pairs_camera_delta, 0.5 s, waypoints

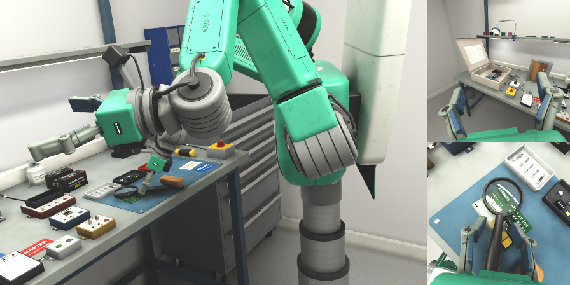R -235 152 1334, -47 84 26, 1 -29 96, 48. L -228 -23 563, -98 13 16, 7 -52 85, 116. Base. Camera 534, -10 -95 -29

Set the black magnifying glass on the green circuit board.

R: position x=+18 y=-63 z=-20 grip=+25 | L: position x=+0 y=+0 z=+0 rotation rx=-0.1 ry=+0.0 rz=+0.0 | base forward=+0 left=+0 turn_left=+0.0
